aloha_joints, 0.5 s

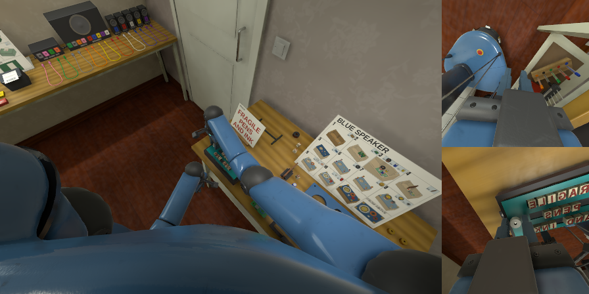R joints -36 39 52 0 -92 82, 548 121 830, 0 0 -100, -73 -69 0, 29. L joints -10 -11 98 0 -86 79, 356 167 697, 0 0 -100, 93 -36 0, 20. Torso joints 676. Base. Camera 97 12 1585, 50 9 -86, 17 -98 0
[-0.177, -0.199, 1.708, -0.003, -1.506, 1.385, 0.21, -0.623, 0.685, 0.912, -0.002, -1.597, 1.436, 0.31, 0.676, 0.000, 0.000, 0.000]

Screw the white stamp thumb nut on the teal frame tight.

[-0.177, -0.199, 1.708, -0.003, -1.506, 1.385, 0.21, -0.623, 0.684, 0.914, -0.001, -1.596, 0.259, 0.31, 0.676, 0.000, 0.000, 0.000]
